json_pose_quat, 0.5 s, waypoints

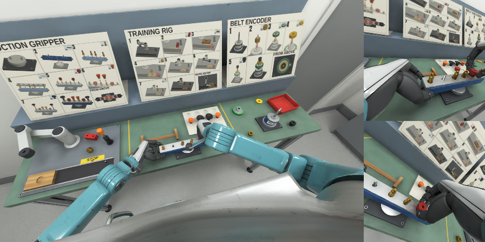R 368 -170 83, 1 0 -100, 98 -19 1, 19, tips 14 30 124, 22 64 125, 4 64 125. L 367 4 45, 0 -79 -62, -100 -1 1, 17, tips 15 -26 124, 14 -70 125, 6 -45 63. Base. Head -14 54. Camera 106 -18 616, 56 -14 -81, -25 -97 0
{"right": {"position": [0.368, -0.170, 0.083], "rotation": [0.001, 0.772, 0.636, 0.005], "gripper": 0.019, "thumb": [0.014, 0.030, 0.124], "index": [0.022, 0.064, 0.125], "middle": [0.004, 0.064, 0.125]}, "left": {"position": [0.367, 0.004, 0.045], "rotation": [0.311, 0.638, -0.633, 0.309], "gripper": 0.017, "thumb": [0.015, -0.026, 0.124], "index": [0.014, -0.070, 0.125], "middle": [0.006, -0.045, 0.063]}, "base": [0.000, 0.000, 0.000], "head": [-0.250, 0.950]}

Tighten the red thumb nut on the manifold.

{"right": {"position": [0.368, -0.172, 0.084], "rotation": [0.001, 0.706, 0.708, 0.000], "gripper": 0.027, "thumb": [0.014, 0.025, 0.124], "index": [0.022, 0.069, 0.126], "middle": [0.004, 0.069, 0.125]}, "left": {"position": [0.367, 0.004, 0.046], "rotation": [0.311, 0.638, -0.633, 0.308], "gripper": 0.002, "thumb": [0.018, -0.061, 0.110], "index": [0.021, -0.033, 0.109]}}
